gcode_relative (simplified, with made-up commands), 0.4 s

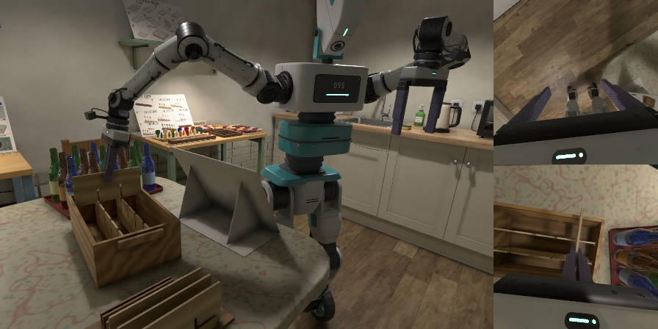R -11 -776 918, 7 -25 -97, -96 -27 0, 4. L 439 37 1129, 0 0 -100, 0 -100 0, 128. Base. Camera 994 -726 1250, -87 39 -28, 40 92 4

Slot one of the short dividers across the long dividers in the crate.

T1 G91 G1 X0.0 Y-0.2 Z-39.3 A0.0 B0.0 C0.0 S0.3
